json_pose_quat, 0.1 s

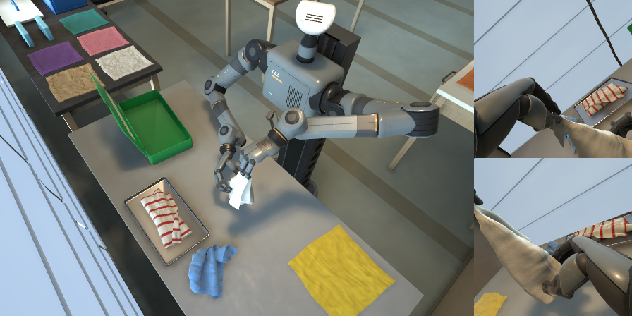R 500 126 125, 7 92 -38, 100 -7 0, 34, tips 17 20 123, 26 71 125, 6 71 125, -15 71 121. L 517 193 315, 37 -3 -93, -93 7 -37, 0, tips 16 -37 124, 24 -49 124, 6 -47 124, -13 -48 121. Base. Camera 904 588 1106, -40 -45 -80, -77 64 3
{"right": {"position": [0.500, 0.126, 0.125], "rotation": [0.378, -0.608, -0.566, -0.409], "gripper": 0.034, "thumb": [0.017, 0.020, 0.123], "index": [0.026, 0.071, 0.125], "middle": [0.006, 0.071, 0.125], "ring": [-0.015, 0.071, 0.121]}, "left": {"position": [0.517, 0.193, 0.315], "rotation": [0.129, -0.666, 0.722, -0.138], "gripper": 0.000, "thumb": [0.016, -0.037, 0.124], "index": [0.024, -0.049, 0.124], "middle": [0.006, -0.047, 0.124], "ring": [-0.013, -0.048, 0.121]}, "base": [0.000, 0.000, 0.000]}

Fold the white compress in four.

{"right": {"position": [0.500, 0.125, 0.125], "gripper": 0.025, "thumb": [0.017, 0.024, 0.123], "index": [0.025, 0.064, 0.125], "middle": [0.006, 0.065, 0.125], "ring": [-0.015, 0.066, 0.121]}, "left": {"thumb": [0.021, -0.072, 0.107], "index": [0.023, -0.031, 0.115], "middle": [0.006, -0.038, 0.119]}}
